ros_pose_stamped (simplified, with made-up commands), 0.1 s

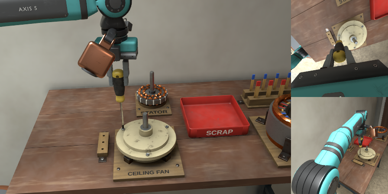R 542 280 232, 2 -5 -100, 98 22 0, 31. Camera 841 -394 639, -26 80 -53, 95 30 -3
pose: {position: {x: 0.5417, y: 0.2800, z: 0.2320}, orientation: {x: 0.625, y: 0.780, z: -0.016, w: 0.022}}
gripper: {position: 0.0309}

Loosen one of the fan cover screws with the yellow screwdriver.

pose: {position: {x: 0.5426, y: 0.2802, z: 0.2287}, orientation: {x: 0.818, y: 0.574, z: -0.022, w: 0.017}}
gripper: {position: 0.0217}
